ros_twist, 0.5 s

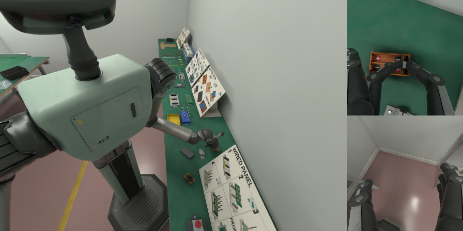R 379 -486 143, 72 -24 -65, -32 -95 0, 126, tips 0 -75 145, 23 74 147, 0 74 147, -23 74 147. L 306 524 33, 20 50 -84, 91 -41 -3, 4, tips 0 10 145, 23 -93 137, 0 -12 147, -23 -94 136. Base. Camera 460 -109 879, -48 54 -70, 73 69 3

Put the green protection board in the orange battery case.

right_twist: {linear: {x: 0.000, y: 0.000, z: 0.000}, angular: {x: 0.00, y: 0.00, z: 0.00}}
right_gripper: {position: 0.126}
right_thumb: {thumb_x: 0.000, thumb_y: 0.000, thumb_z: 0.000}
right_index: {index_x: 0.000, index_y: 0.000, index_z: 0.000}
right_middle: {middle_x: 0.000, middle_y: 0.000, middle_z: 0.000}
right_ring: {ring_x: 0.000, ring_y: 0.000, ring_z: 0.000}
left_twist: {linear: {x: -0.002, y: -0.004, z: -0.002}, angular: {x: 0.11, y: -0.06, z: 0.00}}
left_gripper: {position: 0.005}
left_thumb: {thumb_x: 0.000, thumb_y: 0.008, thumb_z: 0.002}
left_index: {index_x: 0.000, index_y: 0.011, index_z: 0.008}
left_middle: {middle_x: 0.000, middle_y: -0.009, middle_z: 0.002}
left_ring: {ring_x: 0.000, ring_y: 0.000, ring_z: 0.000}
cmd_vel: {linear: {x: 0.000, y: 0.000}, angular: {z: 0.000}}
